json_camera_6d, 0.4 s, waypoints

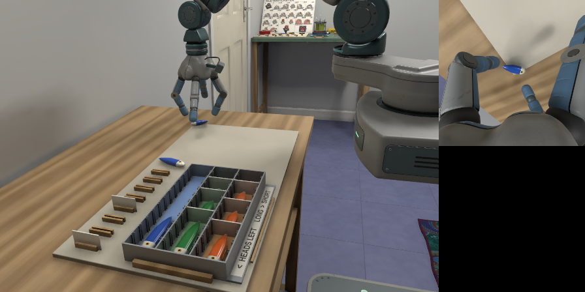R -57 -104 1057, 3 93 37, -100 0 9, 66, tips 0 -43 157, 124 0 138, 0 43 158, -124 0 138. Base. Camera 370, -4 -92 -39
{"arm": {"position": [-0.057, -0.104, 1.057], "rotation": [-0.085, 0.373, -0.924, -0.996, -0.004, 0.090], "gripper": 0.066, "thumb": [0.000, -0.043, 0.157], "index": [0.124, 0.000, 0.138], "middle": [0.000, 0.043, 0.158], "ring": [-0.124, 0.000, 0.138]}, "base": [0.000, 0.000, 0.000]}

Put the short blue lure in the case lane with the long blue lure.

{"arm": {"position": [-0.052, -0.102, 1.063], "rotation": [0.433, 0.310, -0.846, -0.900, 0.200, -0.387], "gripper": 0.066, "thumb": [0.000, -0.043, 0.157], "index": [0.123, 0.000, 0.139], "middle": [0.000, 0.043, 0.158], "ring": [-0.124, 0.000, 0.138]}, "base": [0.000, 0.000, 0.000]}
